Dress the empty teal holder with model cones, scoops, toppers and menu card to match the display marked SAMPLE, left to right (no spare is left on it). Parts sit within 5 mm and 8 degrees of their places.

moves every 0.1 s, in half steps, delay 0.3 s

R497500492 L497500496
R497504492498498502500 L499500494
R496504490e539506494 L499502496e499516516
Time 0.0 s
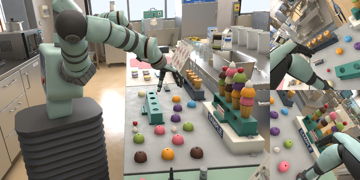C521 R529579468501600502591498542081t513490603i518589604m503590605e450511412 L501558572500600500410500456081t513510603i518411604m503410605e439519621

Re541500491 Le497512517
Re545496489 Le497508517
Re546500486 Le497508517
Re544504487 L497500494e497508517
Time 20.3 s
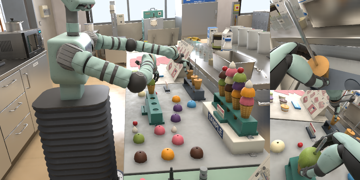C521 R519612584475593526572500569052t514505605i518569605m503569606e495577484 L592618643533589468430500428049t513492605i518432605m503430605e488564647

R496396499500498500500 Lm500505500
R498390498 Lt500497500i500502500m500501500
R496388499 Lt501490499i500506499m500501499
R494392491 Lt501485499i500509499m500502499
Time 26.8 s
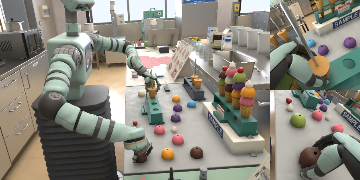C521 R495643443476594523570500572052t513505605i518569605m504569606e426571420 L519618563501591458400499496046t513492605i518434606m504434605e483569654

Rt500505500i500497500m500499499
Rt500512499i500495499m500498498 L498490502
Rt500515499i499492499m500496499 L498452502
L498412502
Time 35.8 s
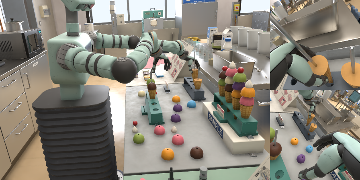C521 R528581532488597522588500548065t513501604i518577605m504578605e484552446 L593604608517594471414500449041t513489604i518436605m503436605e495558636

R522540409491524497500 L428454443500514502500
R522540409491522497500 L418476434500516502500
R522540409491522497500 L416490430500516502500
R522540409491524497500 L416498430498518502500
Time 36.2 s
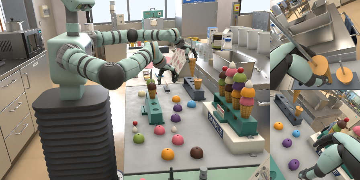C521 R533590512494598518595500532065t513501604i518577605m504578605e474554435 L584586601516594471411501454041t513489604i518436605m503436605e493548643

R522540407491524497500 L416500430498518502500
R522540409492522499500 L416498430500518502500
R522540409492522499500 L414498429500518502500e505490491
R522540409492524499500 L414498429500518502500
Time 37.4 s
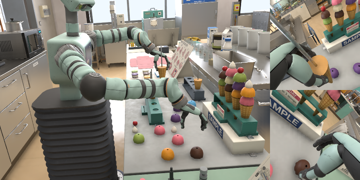C521 R550620451500600502598500481065t513501604i518577605m504578605e459559427 L531585554504595468401501490041t513489604i518436605m503436605e494543641

R500518502498502500500 L475548486
L491530497
L496510503
hold
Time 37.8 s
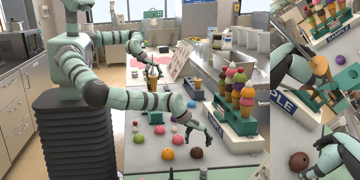C521 R552632444500600501597500475065t513501604i518577605m504578605e461566429 L519595544501595469400501499041t513489604i518436605m503436605e497547632

hold
hold
hold
hold
L499496504
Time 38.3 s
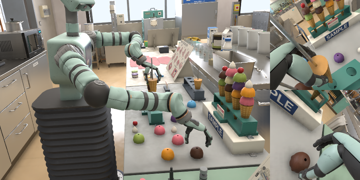C521 R552632444500600500597500475065t513501604i518577605m504578605e461567429 L518598543501595469400500499041t513489604i518436605m503436605e497551632

hold
hold
L498498502
hold
L498500502
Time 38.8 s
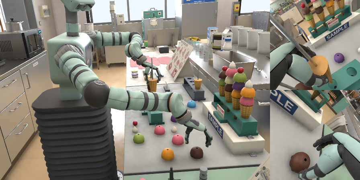C521 R552632445500600500597500475065t513501604i518577605m504578605e461567429 L518598544501595469400500499041t513489604i518436605m503436605e497551632

L500522502502500502500
L500548502
R498496502 L500560502502500502500
L500558502
L496552503
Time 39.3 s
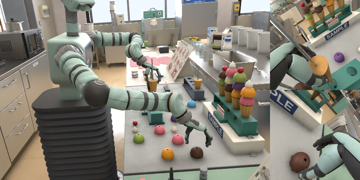C521 R552632444500600500597500475065t513501604i518577605m504578605e461567429 L519600544500595469400500499041t513489604i518436605m503436605e497552632

L496544501
L496530501e497516496
L496516503
L498506502
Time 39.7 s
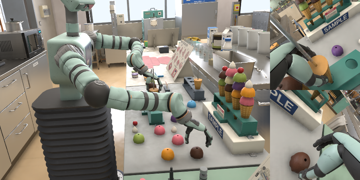C521 R553632445500600500597500475065t513501604i518577605m504578605e461567429 L519613544499596471400499499041t513489604i518436605m503436605e496561631

L498500502
hold
hold
R498522502500498498500t500503500i500498500m500498500 L498498502500504500500t500489499i499507499m501504499
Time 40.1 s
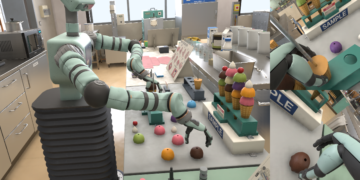C521 R552632444500600500597500475065t513501604i518577605m504578605e461567429 L519619544499596470400499499040t513489604i518436605m503436605e495564630

R499546504t500505500i500495500m500495500 L498498502500508500500t500496500i500502500m500501500
R499548504t500505500 Lt500501500i500499500m500499500
R498540502t500505500i500495500m500495500 Lt500501500i500499500m500499500
R498522502t500505500i500495500m500495500 Lt500502500i500498500m500498500
R498504502t500505500i500495500m500495500 Lt500502500i500498500m500497500
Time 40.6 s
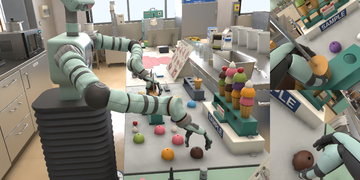C521 R552637445500600500597500476060t513503604i518575605m504576605e462570430 L519619544499596471400499502041t513490605i518435605m503436605e495564631

Rt500505500i500495500m500495500 Lt500505500i500494500m500493500
R496496503t499500500i499500500m500495500 Lt500510500i500489500m500488500
Rt500505500i500498500m500499500 L498496500500498500500i500489500m500488500
Rt500511499i500494499m500498499 Lt500505500
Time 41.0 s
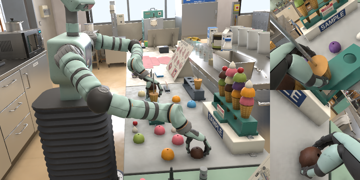C521 R553643445500600500597500476049t513508604i518569605m504570606e462573432 L519619544498596471400499502046t513492605i518433605m503434605e495564631

Rt501516499i500491499m500497499
Rm500496499 L498490502
Rt501515498i499490499m500494499 L498452502
R498488502 L498412502
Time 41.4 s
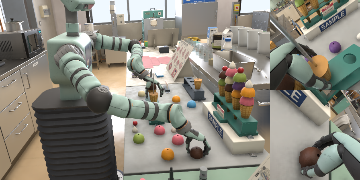C521 R553643445501600500597499476047t513509604i518568605m504569606e462573432 L519619543498596471400499501067t513501605i518422605m503421605e495564631

R498448500 L498392502
R498406500 L496386501
R496386503 L496384501
R497382505 L499384504500498500500
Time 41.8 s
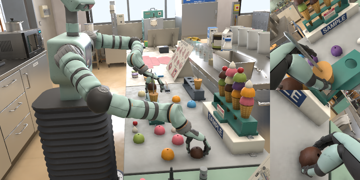C521 R553643445501600500597499476046t513510605i518568605m504568605e462573432 L519609544499596471400499501068t513501605i518421605m503420605e496558631

R497382505 L502388514
R498382502 L506396527
R499382504 L515418556502500500500
R497384507 L522444586504500499500
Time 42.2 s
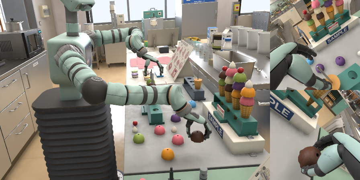C521 R553621445501600500597499476045t513510604i517568605m503568605e460561427 L519584544499596470400499501068t513501605i518421605m503420605e497541632

R493386519500496502500 L526470601
R491390534500492500500 L529488607504498501500
R487410559500486500500 L530496609
R483430582500482502500 L529496607504500499500
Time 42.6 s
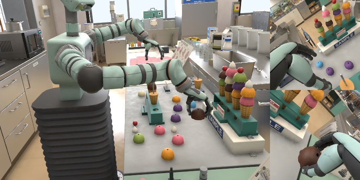C521 R552596445501600500597499476045t513510604i517568605m503568605e459550425 L522567555499596472400499501068t513501605i518421605m503420605e491530643

R479456597500478500500 L529496607504500499500
R476478605500476500500 L527496607504498499500
R475490611500476502500 L528496609504498499500
R476496613500476502500 L529496607504500499500
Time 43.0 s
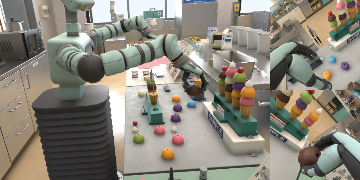C521 R550577457501600500599499485045t513510604i517568605m503568605e460543426 L529565579499597474400499500068t513501605i518421605m503420605e480532660

R476498613500474500500 L529496607504500499500
R475498611500474500500 L529498607504498499500
R475498609502474500500 L529506605504498499500
R475498609502476500500 L525518595504500499500
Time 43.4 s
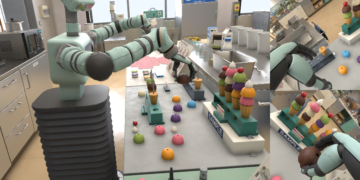C521 R545574481500600499600500503045t513510604i517568605m503568605e467543430 L535565602499597476400499500068t513501605i518421605m503420605e468534672

R475498609500476502500 L516536562
R477498609500474502500 L507550529502498500500
R477498607502474500500 L502534510
R475498607502476500500 L498510500
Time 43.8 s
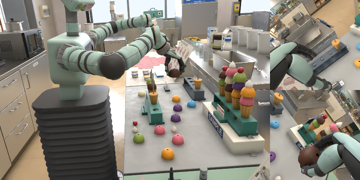C521 R539575505501600499598499522045t513510604i517568605m503568605e477545438 L542567625499598478400499500068t513501605i518421605m503420605e459535678

R475496607502476500500
R475496607502474500500
R475498607502474500500
R475498609502476500500
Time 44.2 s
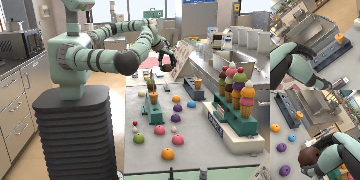C521 R534575529500600499592500540045t513510604i517568605m503568605e489546451 L543575629500598479400499499068t513501605i518421605m503420605e457538679

R475498607500476500500
R476502605500476500500
R477520597502476500500
R479538584502480500500
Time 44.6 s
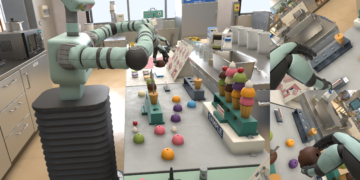C521 R529575554500600499582500557045t513510604i517568605m503568605e497547468 L543575629500598479400499499068t513501605i518421605m503420605e457538679

R488546551502488500500
R495542519
R496524503504498497500
hold
